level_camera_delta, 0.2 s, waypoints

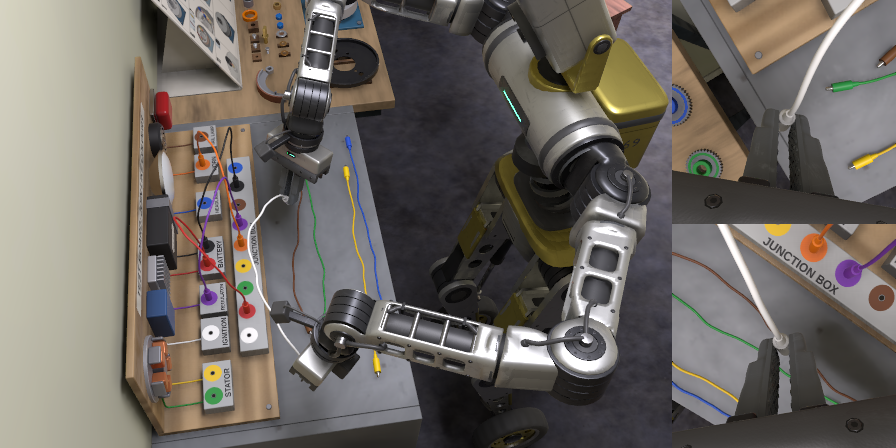R -98 1038 831, -22 96 -19, -82 -8 57, 10. L -51 1039 483, -29 95 8, 56 9 82, 10. Base. Camera 1174, -1 81 59, 100 1 0

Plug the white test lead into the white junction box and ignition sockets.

R490496478485509501490 L488496502513490505491
